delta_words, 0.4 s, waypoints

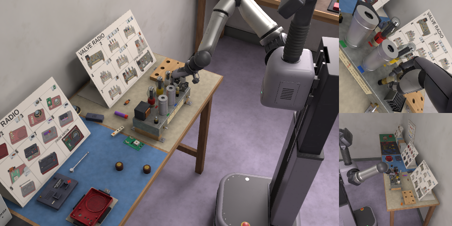R 53 1157 1314, 0 100 0, -95 0 31, 1, tips 8 30 104, 18 50 105, 5 37 61, -8 35 54. Base. Camera 1289, 1 71 71, 100 -1 0

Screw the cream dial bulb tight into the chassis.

R right 0 close 1t508504497i496496498m500500500r500500499 B500500500
